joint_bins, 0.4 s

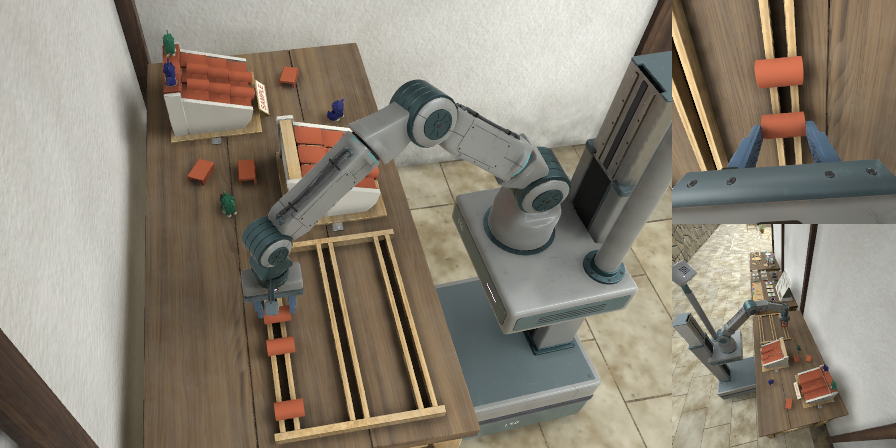R joints 1 43 21 78 -16 61 116, 651 124 54, 0 1 -100, 100 -6 0, 53. Torso joints 410. Base. Camera 690 794 1169, -14 -60 -79, -97 23 1

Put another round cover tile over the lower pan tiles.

142 101 129 139 136 139 114 98 128 128 128 128
